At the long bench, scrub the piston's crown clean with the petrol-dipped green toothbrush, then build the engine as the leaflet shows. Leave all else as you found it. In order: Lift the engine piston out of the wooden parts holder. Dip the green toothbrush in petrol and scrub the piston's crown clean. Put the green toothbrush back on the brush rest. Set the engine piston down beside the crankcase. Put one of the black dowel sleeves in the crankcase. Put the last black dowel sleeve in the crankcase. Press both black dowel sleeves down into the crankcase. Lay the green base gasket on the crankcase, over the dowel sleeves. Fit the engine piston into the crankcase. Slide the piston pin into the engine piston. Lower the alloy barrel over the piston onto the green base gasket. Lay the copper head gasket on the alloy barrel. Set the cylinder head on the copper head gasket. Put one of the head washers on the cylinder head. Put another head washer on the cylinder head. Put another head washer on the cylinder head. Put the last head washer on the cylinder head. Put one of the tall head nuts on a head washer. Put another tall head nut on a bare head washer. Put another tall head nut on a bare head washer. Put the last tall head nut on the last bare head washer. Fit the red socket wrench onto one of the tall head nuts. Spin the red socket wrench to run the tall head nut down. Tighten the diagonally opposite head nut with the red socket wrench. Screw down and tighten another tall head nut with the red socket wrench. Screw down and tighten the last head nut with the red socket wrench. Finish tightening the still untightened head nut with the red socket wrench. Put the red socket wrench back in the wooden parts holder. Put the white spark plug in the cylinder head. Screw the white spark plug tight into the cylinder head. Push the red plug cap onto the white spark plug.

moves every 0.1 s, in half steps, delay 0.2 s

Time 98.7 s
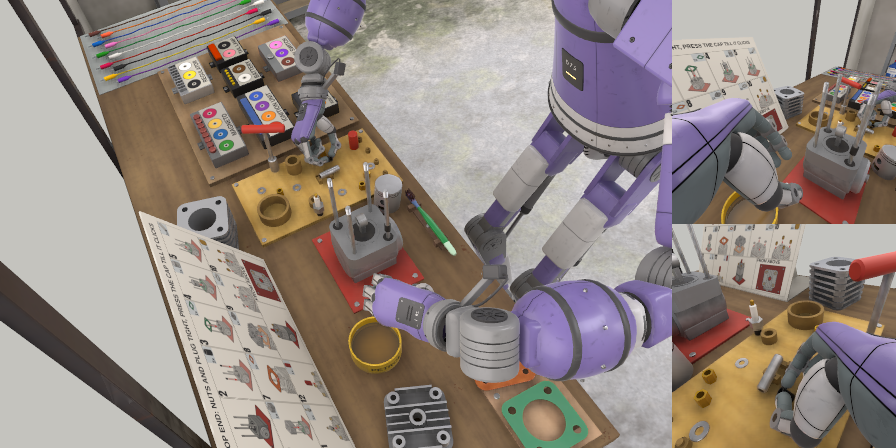C553 R473721456544580460432501427000t517535607i519557608m506542571r490541561e508638536 L507685355501578563597514481029t515475625i521431625m504432625r487431622e599665340

Rm500500502
hold
hold
Rm500500502
hold
Rm500500502
Rm500500502
hold
Rm500501502
Rm500501502
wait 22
Rm500499501
Rm500501502
hold
Rm499501502
Rm499501502
hold
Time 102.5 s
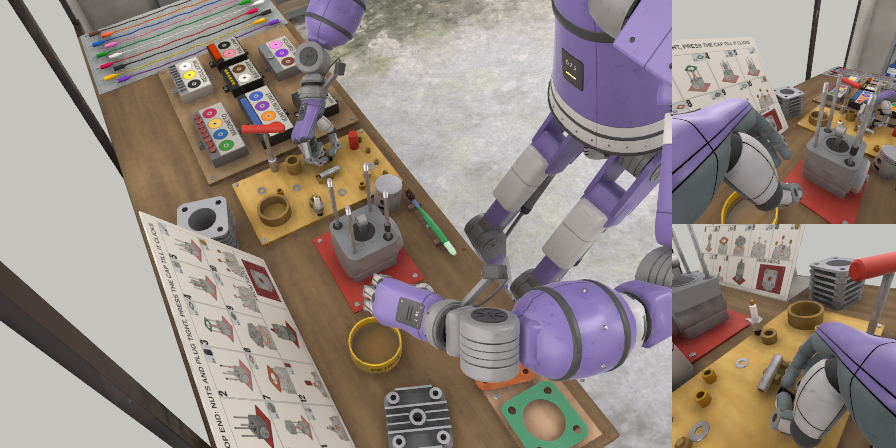C553 R473721456544580460432501427000t517535607i519557608m506543579r490541561e508638536 L507685355501578563597514481029t515475625i521431625m504432625r487431622e599665340

Rm500501502
Rm500501502
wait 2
Rm500498500
Rm500501502
Rm500501502
Rm500501502
Rm500501502
Rm500501502
Rm500501502
Rm500501502
Rm500501502
Rm500501502
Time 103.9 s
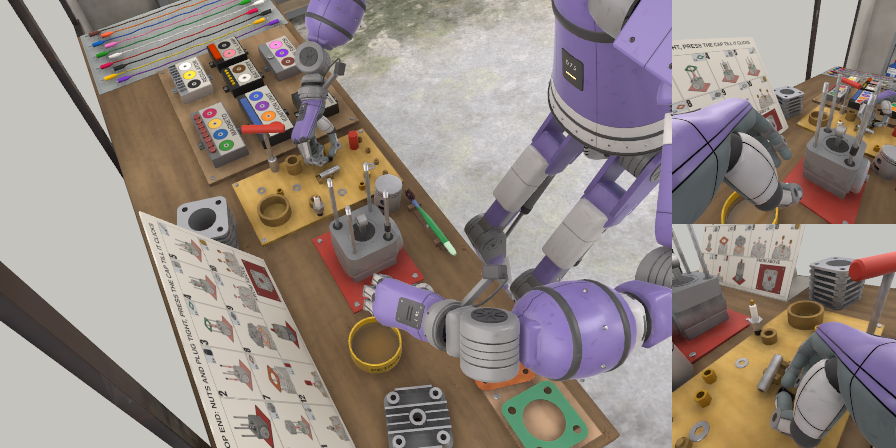C553 R473721456544580460432501427001t518535607i519557608m506545586r490541561e508638536 L507685355501578563597514481029t515475625i521431625m504432625r487431622e599665340

hold
hold
Rm500498500
Rm500501502
hold
Rm500501502
Rm500501502
Rm500501502
Rm500501502
Rm500501502
Rm500501502
Rm500502502
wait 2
